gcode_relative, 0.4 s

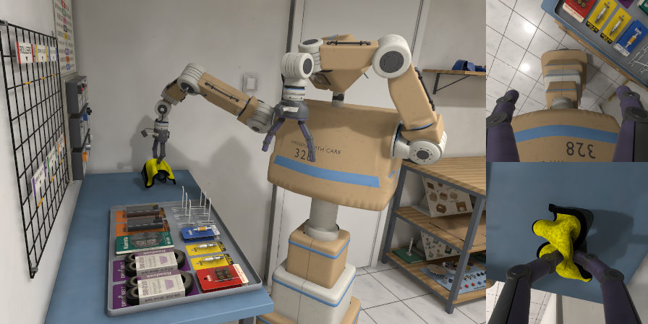R 132 -736 136, 5 -10 -99, -31 -95 8, 5, tips 0 -10 145, 0 11 146. L 281 -42 339, 0 0 -100, 0 -100 0, 126, tips 0 75 146, 0 -74 147. Base. Camera 1120 345 566, -81 -52 -28, -55 83 7

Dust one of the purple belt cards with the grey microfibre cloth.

T1 G91 G1 X5.3 Y12.5 Z93.1 A-7.8 B-5.1 C-11.4 S0.0
